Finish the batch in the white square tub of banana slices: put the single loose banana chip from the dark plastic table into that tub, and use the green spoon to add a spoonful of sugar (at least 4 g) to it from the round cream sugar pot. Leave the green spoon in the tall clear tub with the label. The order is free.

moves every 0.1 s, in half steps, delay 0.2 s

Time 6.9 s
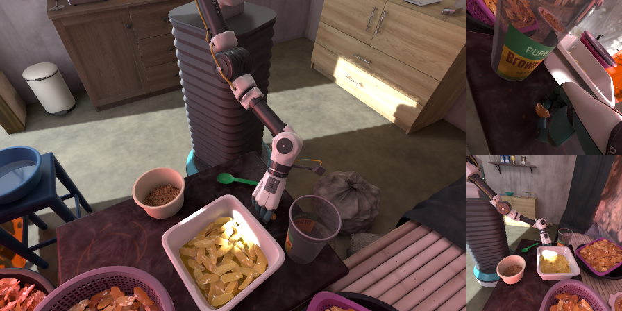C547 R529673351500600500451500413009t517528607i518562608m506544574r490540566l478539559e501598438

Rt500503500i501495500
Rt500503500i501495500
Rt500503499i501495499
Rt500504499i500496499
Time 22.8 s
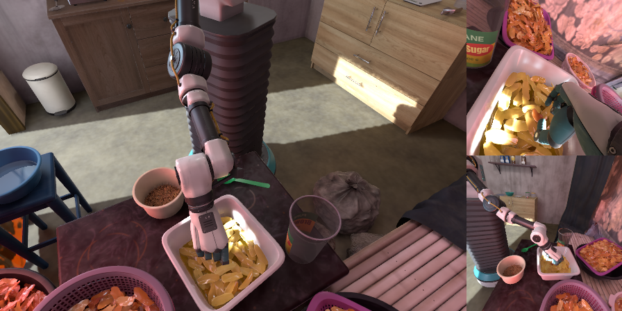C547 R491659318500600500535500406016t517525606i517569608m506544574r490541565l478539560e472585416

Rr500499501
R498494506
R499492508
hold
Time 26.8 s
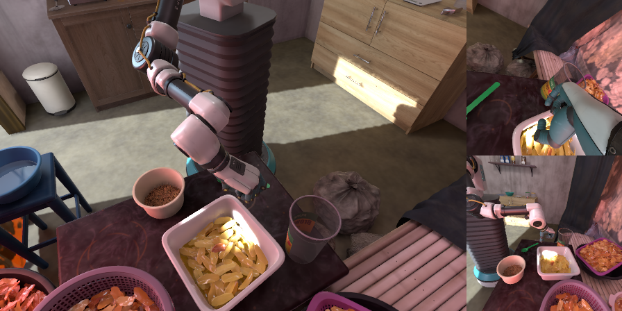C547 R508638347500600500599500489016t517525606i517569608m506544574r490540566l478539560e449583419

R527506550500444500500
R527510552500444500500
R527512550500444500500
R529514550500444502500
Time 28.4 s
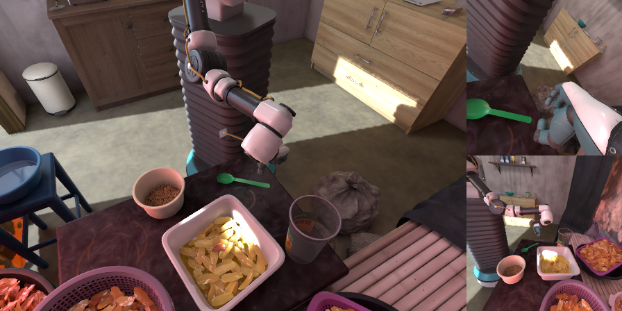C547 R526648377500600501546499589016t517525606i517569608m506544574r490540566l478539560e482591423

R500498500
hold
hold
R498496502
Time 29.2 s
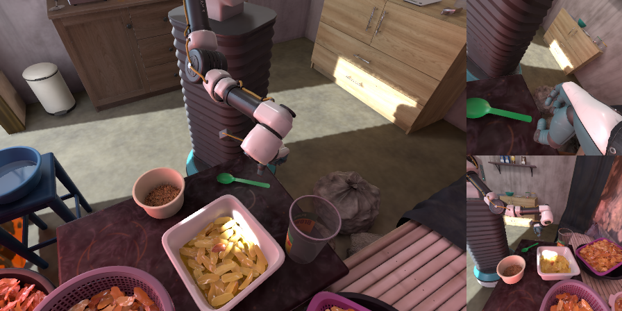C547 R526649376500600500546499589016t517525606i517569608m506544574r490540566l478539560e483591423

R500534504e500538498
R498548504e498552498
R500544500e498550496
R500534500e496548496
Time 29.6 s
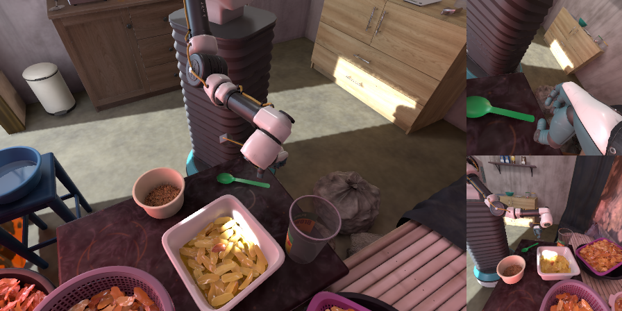C547 R525654377500600501546499589016t517525606i517569608m506544574r490540566l478539560e483594423

R500520502e492542495
R500502502
hold
hold
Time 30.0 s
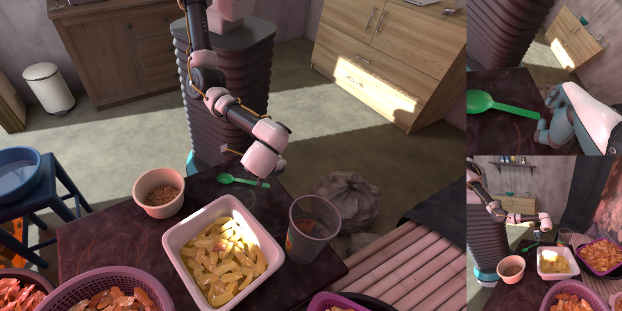C547 R526661376500600501546499589016t517525606i517569608m506544574r490540566l478539560e482604422

hold
hold
R502510504498488500500
R506520506498478500500
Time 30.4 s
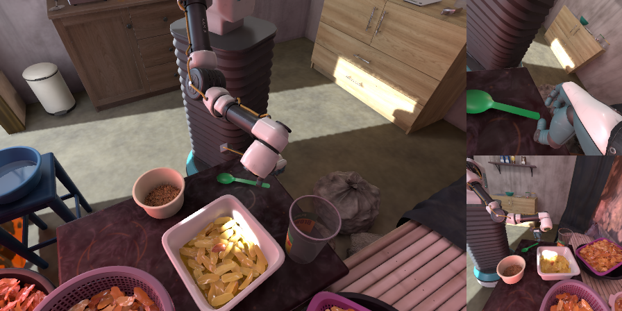C547 R526661376500600500546499589016t517525606i517569608m506544574r490540566l478539560e481605422

R513530509500470502500
R513532509500468502500
R510532507498470502500
R506530506498476500500
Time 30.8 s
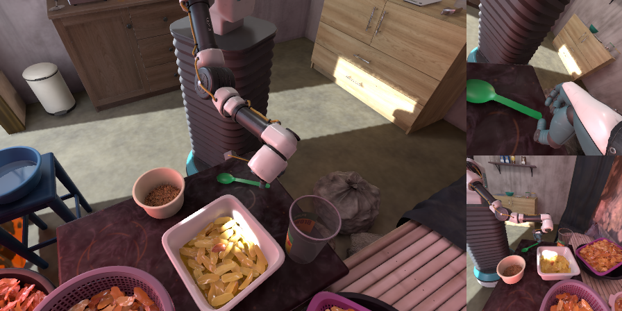C547 R527666377500600500532500595016t517525606i517569608m506544574r490540566l478539560e488603422

R504526506500486500500
R502522504500492500500
R500520502
R498518504e537452482
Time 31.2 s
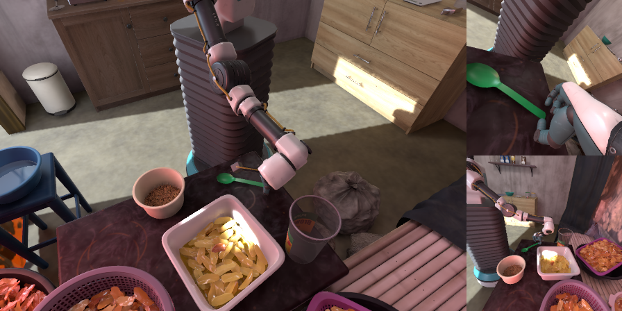C547 R529672378500600500519500598016t517525606i517569608m506544574r490540566l478539560e499598421

Re523466486
hold
hold
hold
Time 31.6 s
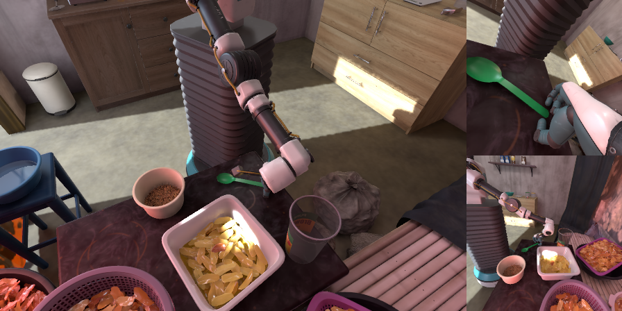C547 R529675377500600500517500599016t517525606i517569607m506544574r490540566l478539560e506589418

Rt500505500i500496501e492512505
R498500506
Ri500496501
Ri500496501
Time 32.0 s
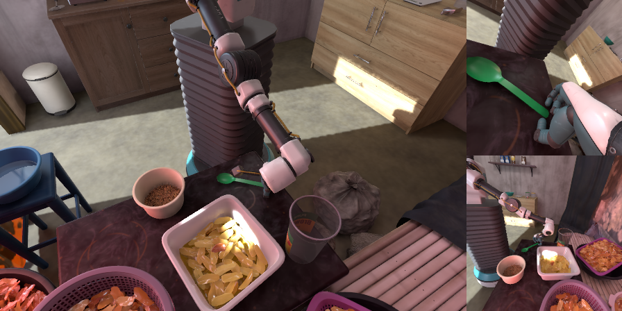C547 R529675377500600500517500599013t517527606i517567607m506544574r490540566l478539560e506589418

Ri500496501
Rt500497501i500496501
Ri500496501
Ri500496501
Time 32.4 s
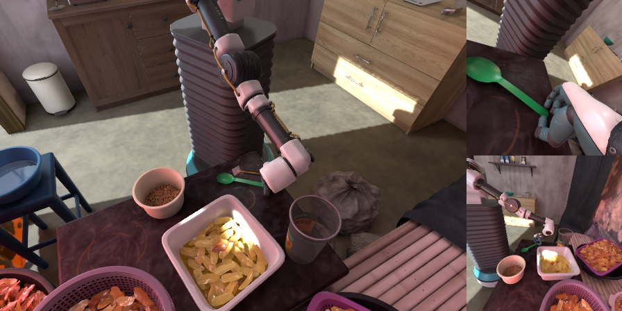C547 R529675377500600500517500599008t517530606i518562607m507544574r490540566l478539560e506590418

Rt500498500i500496501
Ri500496501
Ri500496501
Ri500496501
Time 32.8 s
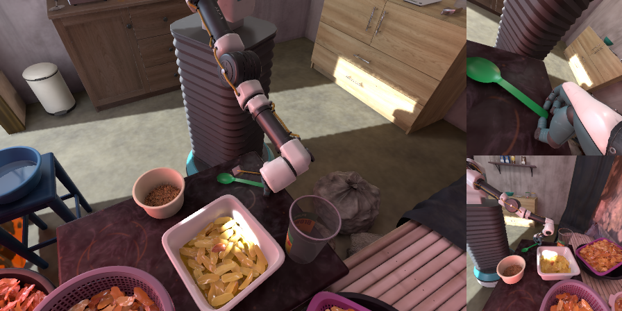C547 R529675378500600500517500599009t517527606i518558607m507544574r490540566l478539560e506590418

Ri500496500
Rt500501500i500500501
Rt500504499i500498499m500500498r500500498l501500498
Rt500505499m500500497r500500497
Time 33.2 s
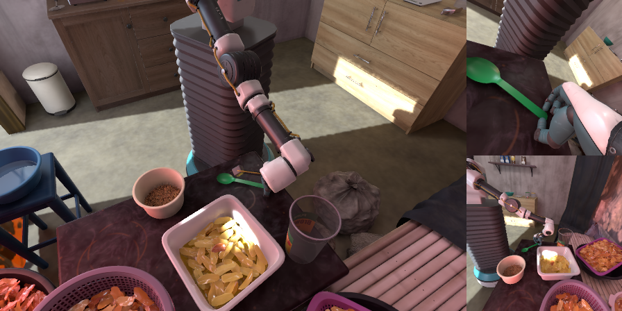C547 R529675378500600500517500599008t517526606i519555607m507544574r490540566l478539560e506590418

Rm500500497l501500497
Rm500500497r500500497
Rt501502498m500500497r500500497l500500497
R496498506500502500500t501506497i502491496m500500497r500500497
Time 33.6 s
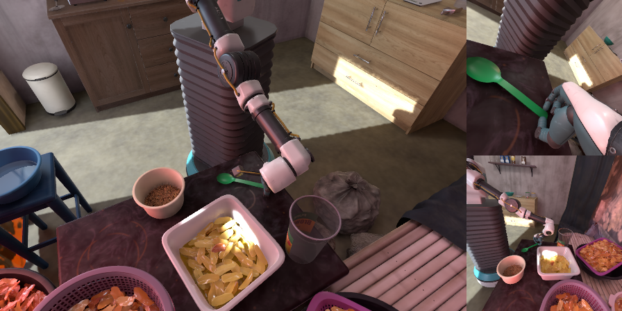C547 R529675377500600500517500599007t517529607i518557608m507544571r490540563l479539557e506590418

R496492506500504500500t501512494i503486492m500500497l500500498
R496484506498506500500t502516491i504482488m500500497r500501498l500501498
R496476506498506500500t501516490m500500497r500501498l501501498
R498472506500508500500t501519488i504479487m500500497r500501498l501501498
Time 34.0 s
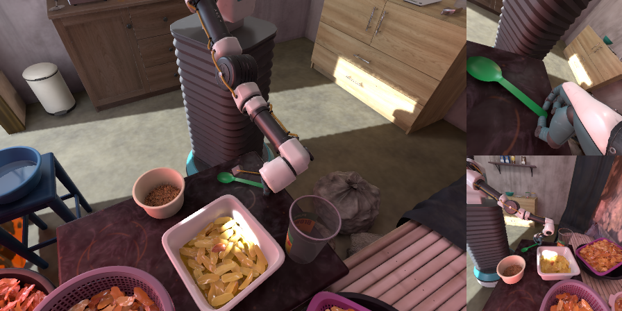C547 R529674377500600500519500598006t518530608i519558608m507544567r490540560l479539555e504593419

R498474504500510500500r499501498l500501498
R498472504500514500500t501520486i504481488m500501498r499501498
R498466502500522500500i503483490
R500462502500526500500t501522483i502487495r500501499l500501499
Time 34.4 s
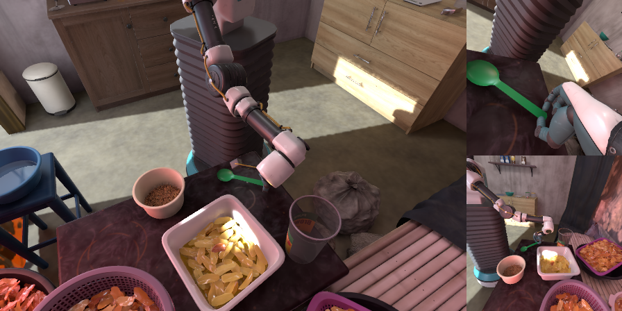C547 R529670377499600499524501597005t518529611i520554607m507544564r490541558l479541552e496601422

R498464502500526500500t502518488i500496503
R500472506502520500500i500496504r500501499
Rt502519488r500501499
Rt502520487i500496502
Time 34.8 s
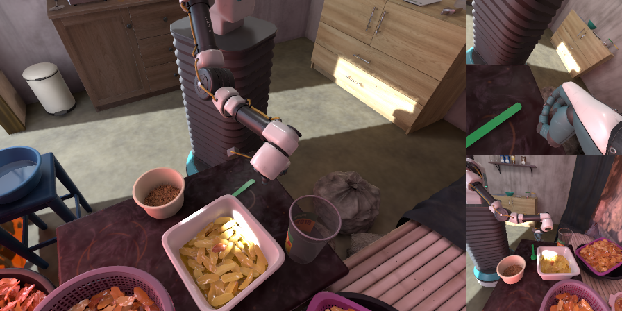C547 R529663377499600499540501591000t518536607i522541597m507545563r490542556l478542551e488604423

Rt502515491i500500505
Rt502511493i499503506m500500502r500500502l500499501
Rt501507496i498506508m500500499r500501499l500500499
Rt501505496i498507508m499500500r499500500l500500501
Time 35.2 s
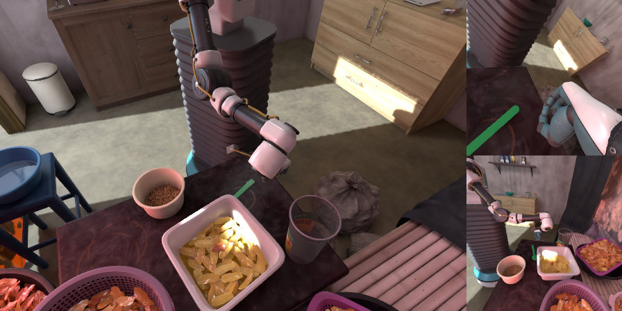C547 R529663378499600500543500590000t517536609i522542599m507545563r490543556l478542551e486605423

Rt501504497i498508508m500499502r500499502l501499502
Rt501503497i498508508m500499506r500498505l501498505
Rm500499507r500498506l501498505
Rm500500506r500499505l500499505
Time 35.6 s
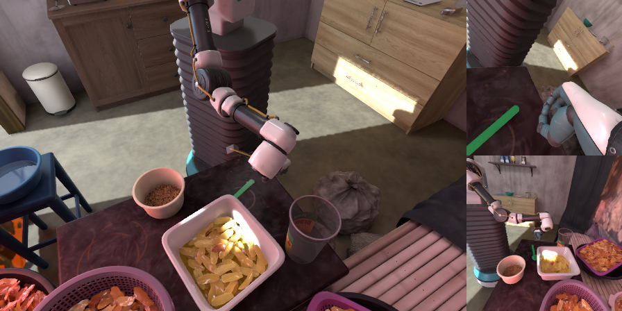C547 R529663378499600500543500590000t517535610i521543600m506544565r490542558l478541552e486605423

Rm500500505r500499504
Rt500504497i498506507
hold
Rt501504496
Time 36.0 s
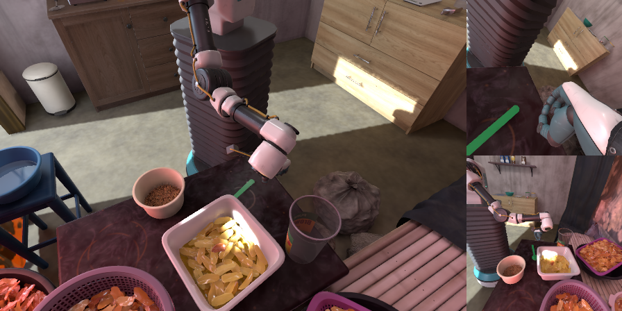C547 R529663378499600500543500590000t517535610i521544601m507543572r490540564l478539558e486605423

Rl501500501
Rr500500501
hold
hold
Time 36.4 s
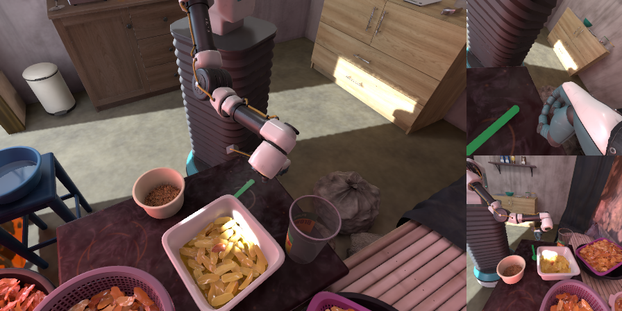C547 R529663378499600500543500590000t517535610i521544601m507543573r490540565l479539559e486605423

hold
hold
hold
hold
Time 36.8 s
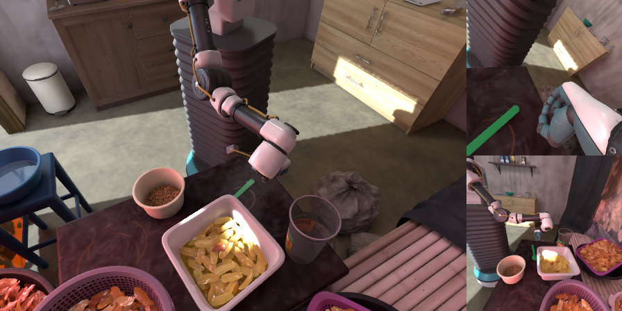C547 R529663378499600500543500590000t517535610i521544601m507543573r490540565l479539559e486605423

hold
hold
hold
hold
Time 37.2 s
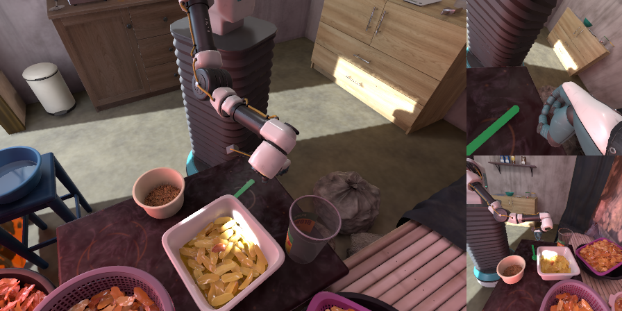C547 R529663378499600500543500590000t517535610i521544601m507543573r490540565l479539559e486605423

hold
hold
hold
hold
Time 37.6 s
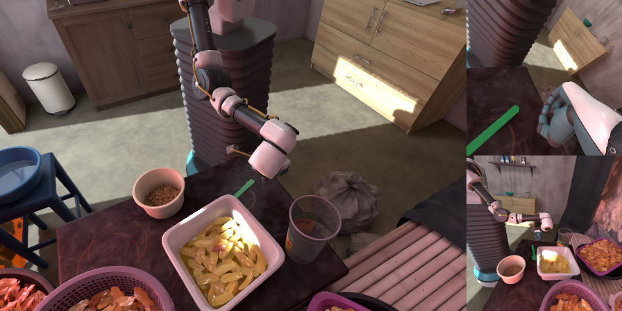C547 R529663378499600500543500590000t517535610i521544601m507543573r490540565l479539559e486605423

hold
hold
hold
hold
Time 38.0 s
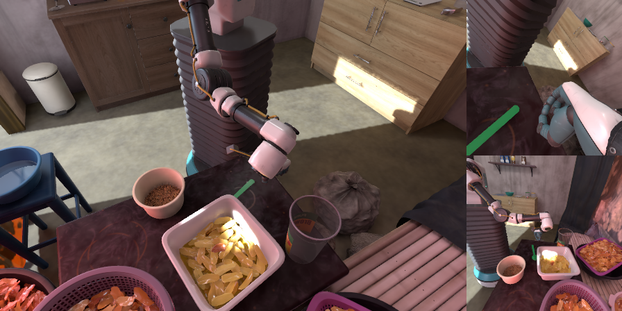C547 R529663378499600500543500590000t517535610i521544601m507543573r490540565l479539559e486605423

hold
hold
hold
hold
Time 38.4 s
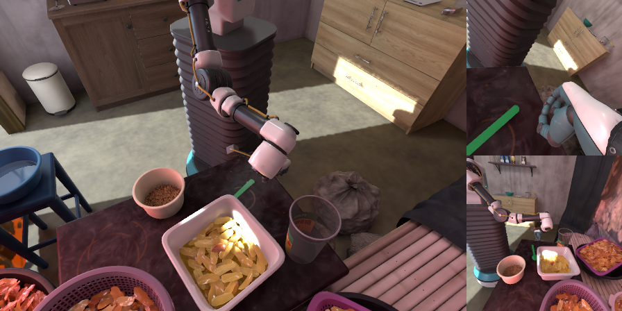C547 R529663378499600500543500590000t517535610i521544601m507543573r490540565l479539559e486605423

hold
hold
hold
hold
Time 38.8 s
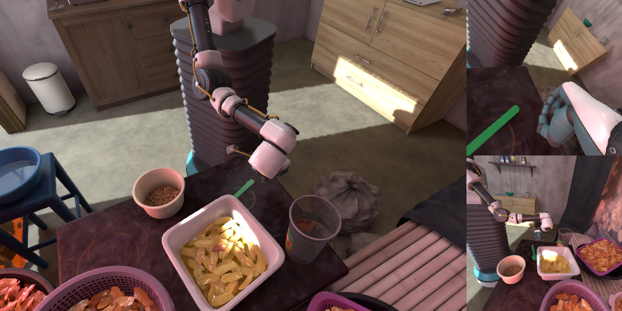C547 R529663378499600500543500590000t517535610i521544601m507543573r490540565l479539559e486605423

hold
hold
R496494502500514500500
R492492503500530500500t501503497i498508507
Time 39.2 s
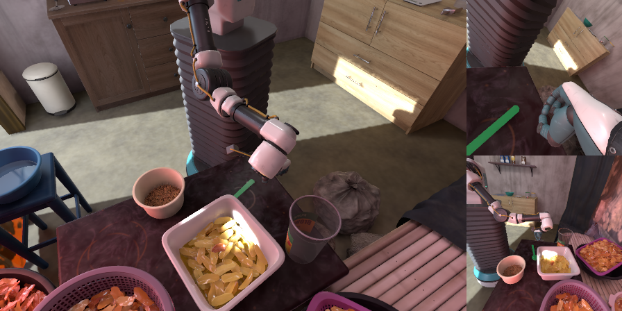C547 R529663378499600500543500590000t517535610i521544601m507543573r490540565l479539559e486605423

R484492503498546500500t500497498i497516507
R484490505498554498500t500492497i497518506m500500501
R484490505500558498500t500490498i498517501r500500501
R486490505500558498500t500492499i499511500
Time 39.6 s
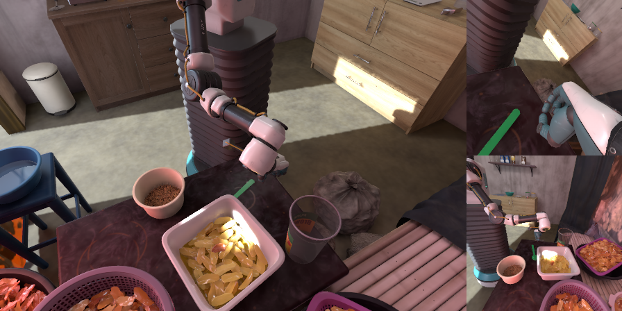C547 R527662378499600500562501578000t517534608i519555607m507543573r490540565l479539559e478607424

R484492503500560500500
R484490503500560500500
R484492503500558498500
R484492503500558498500
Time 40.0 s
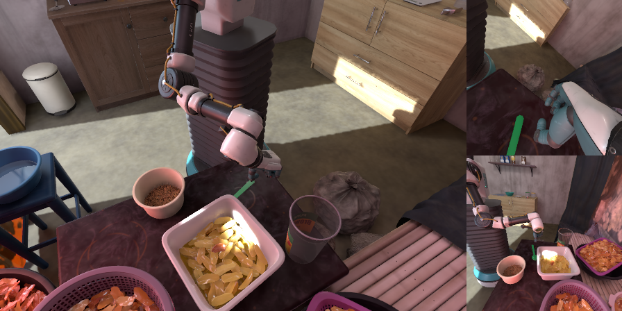C547 R524661378499600500588501547016t517525606i517569607m507543574r490540566l479539559e460608427

R484494503500560498500
R486494503500560500500
R486496505500558500500
R486498505500558500500
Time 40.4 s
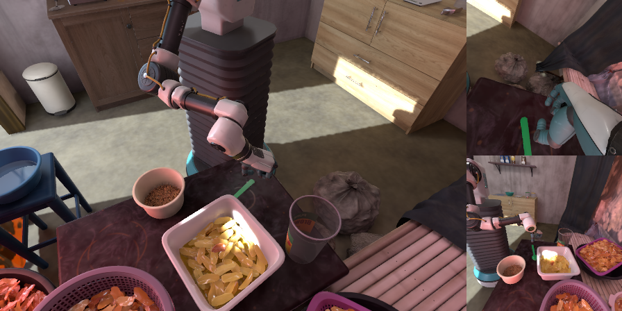C547 R521660378500600500600500507017t517525606i517569607m507543574r490540566l479539559e444606431

R486498503500558498500
R486498503500560500500
R486498503500560500500
R486498503500558500500
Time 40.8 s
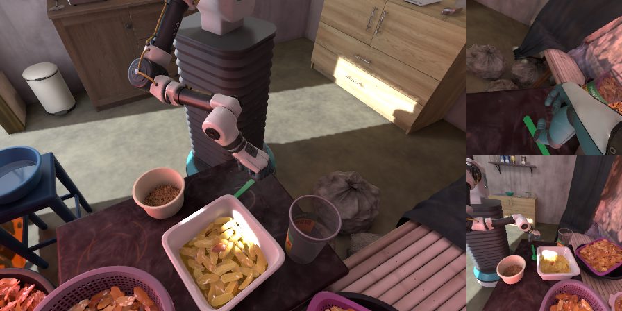C547 R518660378500600500595500468017t517525606i517569607m507543574r490540566l479539559e435606437

R488498503498550500500
R492498503498538500500
R496498502500522500500
hold
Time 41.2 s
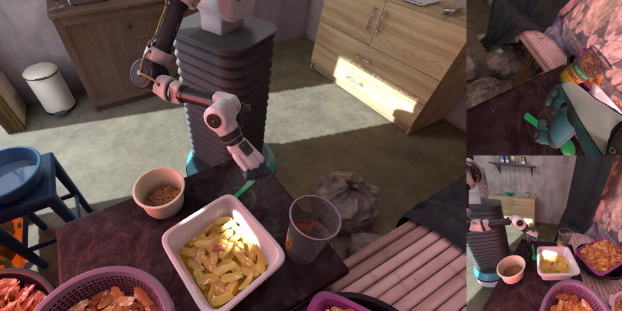C547 R515660379500600500576499435017t517525606i517569607m507543574r490540566l479539559e434610444

hold
hold
hold
hold
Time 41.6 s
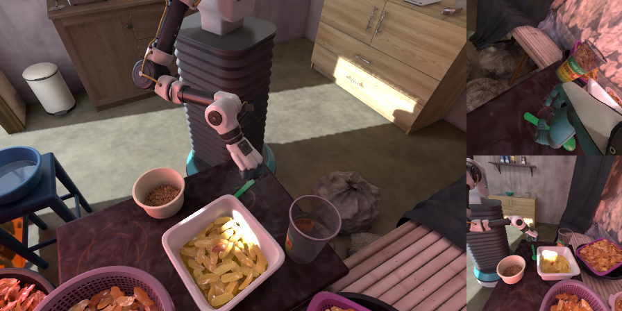C547 R514660379501600500572500430017t517525606i517569607m507543574r490540566l479539559e435611446

R502500502
hold
hold
hold
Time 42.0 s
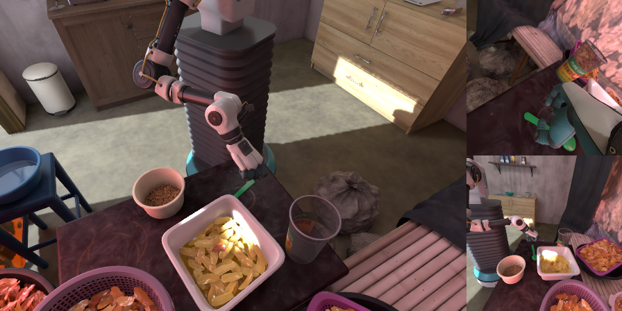C547 R515660379501600500572500430017t517525606i517569607m507543574r490540566l479539559e435611447

R502514500500498502500
R502532500500496502500
R500544500500494500500
R500546500500494500500
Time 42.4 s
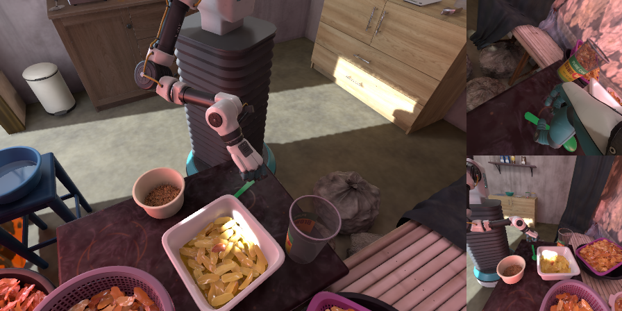C547 R515662379500600500573500431017t517525606i517569607m507543574r490540566l479539559e436612447

R500540500
R502532500500498500500
R500526500
R500522502
